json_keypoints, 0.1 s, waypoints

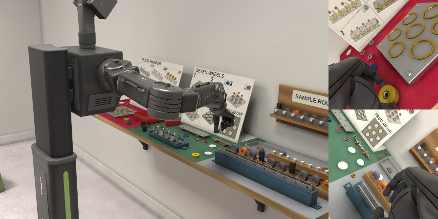R 402 -378 154, 0 -1 -100, 96 29 0, 12, tips 14 22 91, 14 57 92, 5 36 62, -9 34 55, -18 33 50. L 432 665 18, 0 0 -100, -100 9 0, 17, tips 13 -18 105, 12 -58 106, 5 -37 57, -8 -34 51, -18 -33 47. Base. Camera -625 -1411 640, 57 78 -27, 81 -59 1
{"right": {"points": [401.9, -376.8, 274.4, 386.8, -382.2, 154.4, 417.4, -372.8, 154.4], "thumb": [14.4, 22.0, 90.6], "index": [14.3, 56.8, 91.7], "middle": [5.2, 36.3, 62.2], "ring": [-8.7, 34.0, 55.1], "little": [-18.3, 32.7, 50.3]}, "left": {"points": [431.9, 665.2, 137.8, 413.6, 666.7, 17.8, 450.1, 663.3, 17.8], "thumb": [12.7, -18.2, 104.7], "index": [12.5, -58.3, 105.9], "middle": [5.2, -36.7, 57.1], "ring": [-8.2, -33.6, 51.1], "little": [-17.8, -32.9, 46.6]}, "base": [0.0, 0.0, 0.000]}

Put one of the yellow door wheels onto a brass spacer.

{"right": {"points": [402.4, -376.3, 274.2, 387.1, -381.8, 154.2, 418.2, -372.3, 154.2], "thumb": [14.5, 21.5, 90.6], "index": [14.3, 55.9, 91.6], "middle": [5.2, 36.5, 61.8], "ring": [-8.7, 34.0, 55.0], "little": [-18.1, 32.6, 50.3]}, "left": {"points": [432.7, 565.2, 157.8, 421.8, 567.3, 37.8, 443.7, 562.7, 37.8], "thumb": [13.6, -29.0, 102.7], "index": [13.5, -47.4, 102.8], "middle": [5.2, -37.7, 52.7], "ring": [-8.1, -34.5, 48.2], "little": [-18.0, -34.7, 42.7]}, "base": [0.2, -0.7, 0.000]}
